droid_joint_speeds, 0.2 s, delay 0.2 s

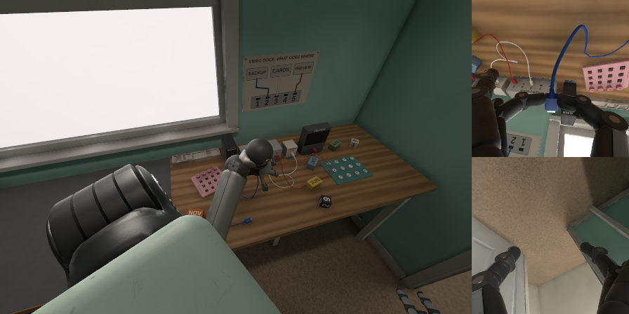R joints -7 -3 5 124 -39 -98 -6, 465 -225 899, 35 -8 -93, 74 64 22, 85, tips 0 -52 145, 23 102 129, 0 50 147, -23 102 129. L joints 6 -1 24 125 -40 -108 -21, 487 392 985, 34 30 -89, -83 54 -13, 13, tips 0 17 129, 23 -77 146, 0 -13 131, -23 -76 145. Torso joints 823. Base. Head 50 44. Camera 106 63 1554, 46 55 -70, 77 -64 0

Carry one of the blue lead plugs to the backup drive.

[0.00, 0.00, 0.00, 0.00, 0.00, 0.00, 0.00, 0.33, 0.000, 0.000, 0.000, 0.000, 0.000, 0.000, 0.000, 0.000, 0.000, 0.000, 0.000, 0.000, 0.08, 0.19, 0.29, -0.65, 0.03, 0.36, -0.22, 1.00, 0.000, -0.015, -0.010, 0.000, 0.000, 0.000, 0.000, 0.025, -0.020, 0.000, 0.000, 0.000, 0.000, 0.000, 0.000, 0.00, 0.00, 0.00]
